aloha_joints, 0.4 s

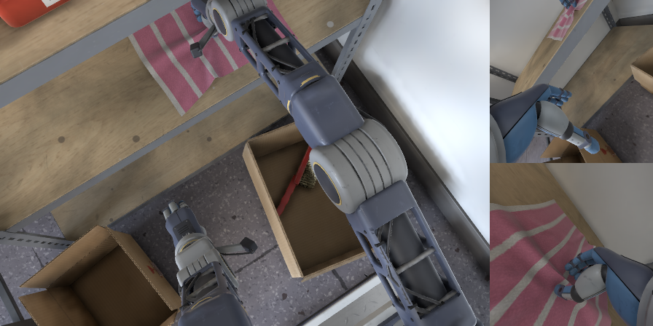R joints 2 64 -1 47 4 32 -4, 960 -148 536, 0 0 -100, 100 0 0, 29, tips 12 17 104, 17 58 105, 3 59 105, -10 57 102. L joints -6 29 -1 136 7 -22 -2, 630 94 487, 0 0 -100, -100 0 0, 81, tips 13 10 103, 18 -89 104, 3 -89 105, -11 -90 102. Torso joints 140. Camera 513 48 1413, 18 -11 -98, -54 -84 0
[-0.109, 0.511, -0.023, 2.375, 0.117, -0.390, -0.031, 1.00, 0.013, 0.010, 0.103, 0.018, -0.089, 0.104, 0.003, -0.089, 0.105, -0.011, -0.090, 0.102, 0.034, 1.118, -0.013, 0.816, 0.063, 0.557, -0.075, 0.36, 0.012, 0.017, 0.104, 0.017, 0.058, 0.105, 0.003, 0.059, 0.105, -0.010, 0.057, 0.102, 0.140]

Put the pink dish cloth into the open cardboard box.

[-0.109, 0.511, -0.023, 2.375, 0.117, -0.389, -0.032, 1.00, 0.013, 0.010, 0.103, 0.018, -0.089, 0.104, 0.003, -0.089, 0.105, -0.011, -0.090, 0.102, 0.034, 1.121, -0.014, 0.818, 0.063, 0.555, -0.075, 0.24, 0.012, 0.019, 0.104, 0.017, 0.052, 0.105, 0.003, 0.052, 0.105, -0.010, 0.049, 0.102, 0.140]
